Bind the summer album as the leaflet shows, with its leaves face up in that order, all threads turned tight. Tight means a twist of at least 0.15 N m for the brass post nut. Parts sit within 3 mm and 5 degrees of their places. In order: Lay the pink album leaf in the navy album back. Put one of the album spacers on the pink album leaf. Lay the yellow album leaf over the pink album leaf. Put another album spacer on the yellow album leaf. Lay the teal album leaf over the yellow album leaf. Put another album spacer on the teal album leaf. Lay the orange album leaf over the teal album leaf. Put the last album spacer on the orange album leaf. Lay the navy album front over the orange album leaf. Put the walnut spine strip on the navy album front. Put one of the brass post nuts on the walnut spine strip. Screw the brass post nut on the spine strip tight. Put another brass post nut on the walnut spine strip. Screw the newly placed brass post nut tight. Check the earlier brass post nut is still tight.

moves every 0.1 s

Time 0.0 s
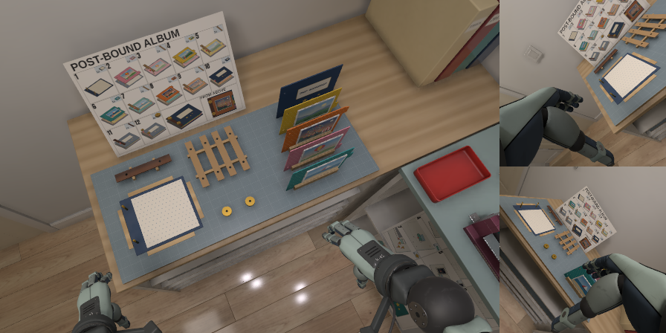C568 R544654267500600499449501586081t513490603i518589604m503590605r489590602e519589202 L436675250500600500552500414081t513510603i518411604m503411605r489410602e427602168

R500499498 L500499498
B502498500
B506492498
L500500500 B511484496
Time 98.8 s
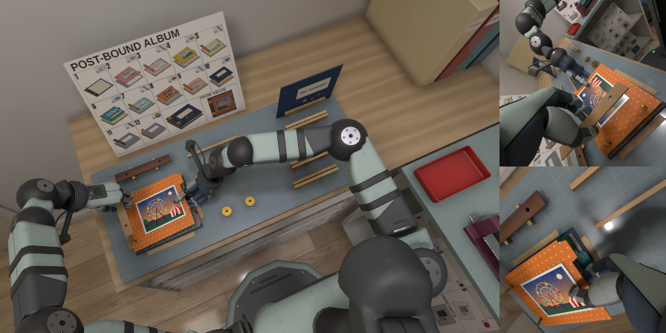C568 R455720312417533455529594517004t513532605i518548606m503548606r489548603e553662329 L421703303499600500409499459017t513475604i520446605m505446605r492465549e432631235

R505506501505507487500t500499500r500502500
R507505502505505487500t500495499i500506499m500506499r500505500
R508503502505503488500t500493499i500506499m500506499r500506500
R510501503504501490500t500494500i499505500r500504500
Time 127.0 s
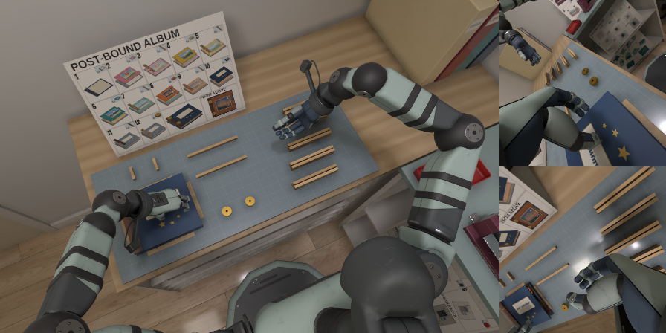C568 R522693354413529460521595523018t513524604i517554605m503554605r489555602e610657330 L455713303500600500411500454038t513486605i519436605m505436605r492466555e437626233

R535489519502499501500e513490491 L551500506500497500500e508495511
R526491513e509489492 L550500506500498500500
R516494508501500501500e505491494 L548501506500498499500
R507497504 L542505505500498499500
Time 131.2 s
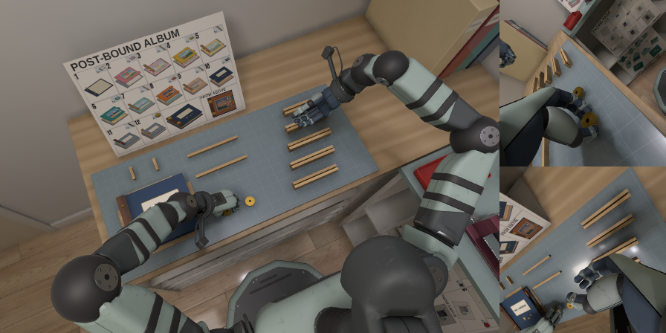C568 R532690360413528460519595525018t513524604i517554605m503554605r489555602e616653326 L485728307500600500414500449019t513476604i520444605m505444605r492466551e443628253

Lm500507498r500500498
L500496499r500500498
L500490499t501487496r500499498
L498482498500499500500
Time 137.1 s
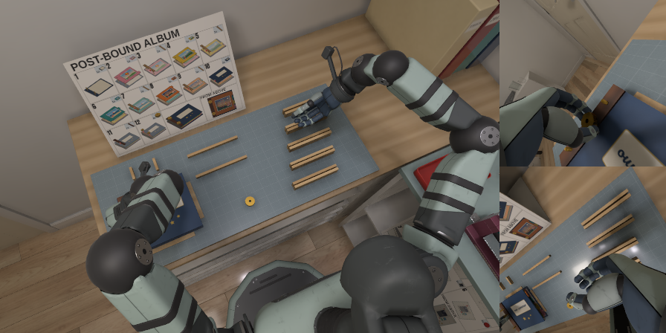C568 R532690360413528460519595525018t513524604i517554605m503554605r489555602e616653326 L421721300500600500595500532018t513475604i519445605m504445605r492464547e454627262

L501500499
hold
L500500499
hold
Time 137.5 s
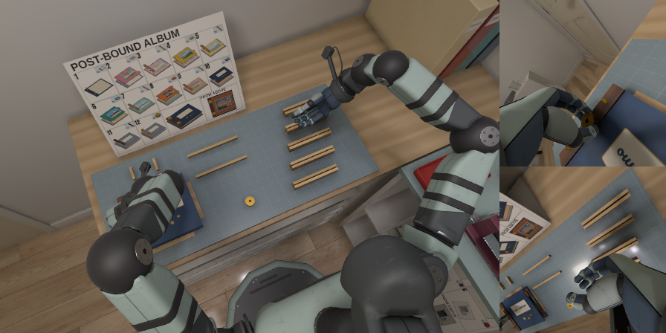C568 R532690360413528460519595525018t513524604i517554605m503554605r489555602e616653326 L421721300500600500595500532018t513475604i519445605m504445605r492464547e454627262

hold
L499498499
L498496500
L497492501
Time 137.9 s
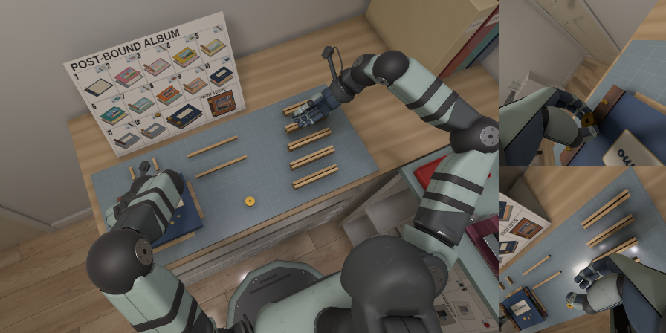C568 R532690360413528460519595525018t513524604i517554605m503554605r489555602e616653326 L421720300500600500595500532018t513475604i519445605m504445605r492464547e454627262

L496489503
L494490508t499485495
L493492512
L494495513
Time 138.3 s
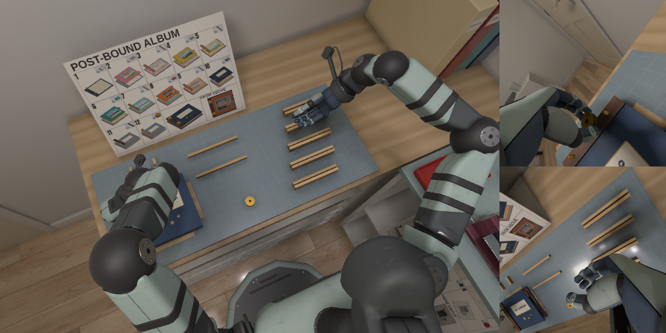C568 R532690360413528460519595525018t513524604i517554605m503554605r489555602e616653326 L418716304500600500595500532018t512475604i519445605m505445605r492464547e456626263

L494498512
L496499509
L497499505
hold
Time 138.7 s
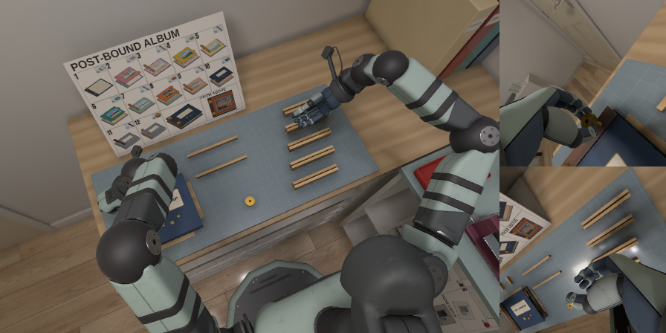C568 R532690360413528460519595525018t513524604i517554605m503554605r489555602e616653326 L416716308500600500595500532018t512475604i519445605m505445605r492464547e457628265

L500500499
hold
hold
L500501499
L499502499
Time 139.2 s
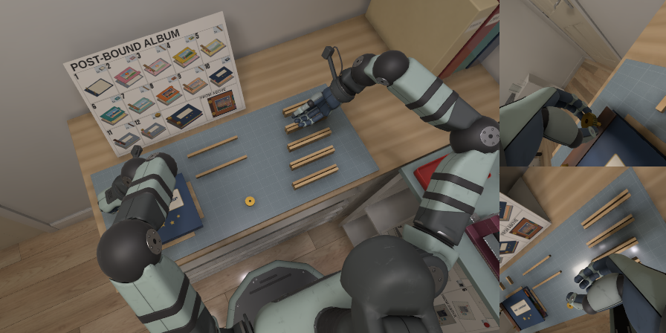C568 R532690360413528460519595525018t513524604i517554605m503554605r489555602e616653326 L416716309500600500595500532018t512475604i519445605m505445605r492464547e456628266

L499503499
L499504499
L500504498t502485495
L500503498
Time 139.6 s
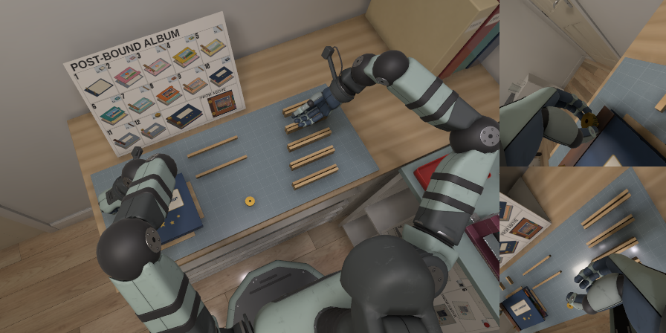C568 R532690360413528460519595525018t513524604i517554605m503554605r489555602e616653326 L416718308500600500595500532018t512475604i519445605m505445605r492464547e456629266

L500503499
L500503499
hold
hold
hold
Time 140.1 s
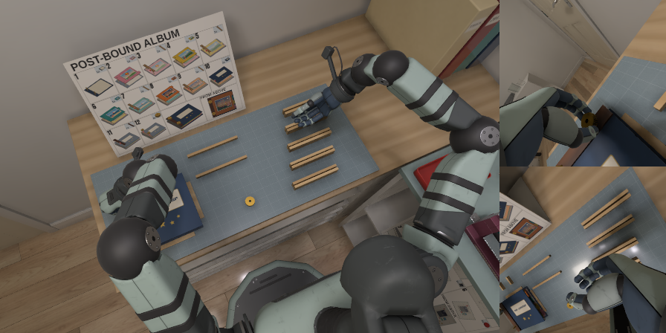C568 R532690360413528460519595525018t513524604i517554605m503554605r489555602e616653326 L416719309500600500595500532018t512475604i519445605m505445605r492464547e456630267

L500501498
L500503498500501500500
L500503499500504500500
L500501499500511500500
